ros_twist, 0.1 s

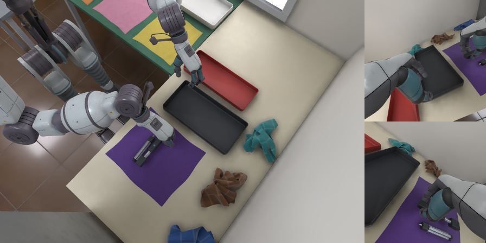R 538 19 59, -1 0 -100, 100 0 -1, 18, tips 23 37 153, 30 76 154, 6 76 154. L 459 258 115, 0 -18 -98, -100 -1 0, 50, tips 21 -23 153, 30 -93 155, 6 -93 155. Base. Camera 784 -166 1047, -21 27 -94, 78 63 0

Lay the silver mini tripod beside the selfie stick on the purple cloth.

right_twist: {linear: {x: -0.017, y: 0.001, z: -0.024}, angular: {x: 0.01, y: 0.00, z: 0.09}}
right_gripper: {position: 0.003}
right_thumb: {thumb_x: 0.000, thumb_y: 0.000, thumb_z: 0.000}
right_index: {index_x: 0.000, index_y: 0.000, index_z: 0.000}
right_middle: {middle_x: 0.000, middle_y: 0.000, middle_z: 0.000}
left_twist: {linear: {x: 0.000, y: 0.000, z: 0.000}, angular: {x: 0.00, y: 0.00, z: 0.00}}
left_gripper: {position: 0.049}
left_thumb: {thumb_x: 0.000, thumb_y: 0.000, thumb_z: 0.000}
left_index: {index_x: 0.000, index_y: 0.000, index_z: 0.000}
left_middle: {middle_x: 0.000, middle_y: 0.000, middle_z: 0.000}
cmd_vel: {linear: {x: 0.000, y: 0.000}, angular: {z: 0.00}}
